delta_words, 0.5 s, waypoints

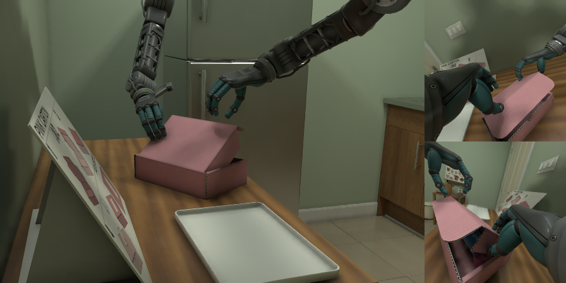R -129 254 1168, 39 83 -40, -5 -42 -91, 40, tips 14 18 125, 21 73 126, 4 72 125, -13 67 122. L 24 176 1109, -39 92 7, 81 31 50, 40, tips 15 -20 124, 21 -74 125, 4 -74 125, -12 -75 121. Base. Camera 365, 0 23 97, 100 -2 0

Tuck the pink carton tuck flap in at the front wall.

R down 1 tipaway 0 close 4t501501500i499499500m500499500r500499500 L left 70 down 13 away 74 tipnear 3 ccw 10 tipright 6 close 1t500500500i500500500m500501500r500500500 B500500500
